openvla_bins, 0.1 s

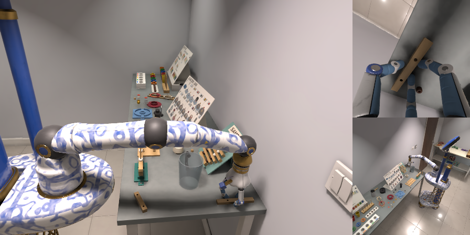R 228 324 916, -5 89 44, -14 -45 88, 33, tips 0 -25 145, 21 12 145, -20 12 145. Base. Camera 701, 5 -89 -45

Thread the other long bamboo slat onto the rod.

128 129 128 128 127 127 72 128 128 128 128 128 128 128 128 128 128 128 128
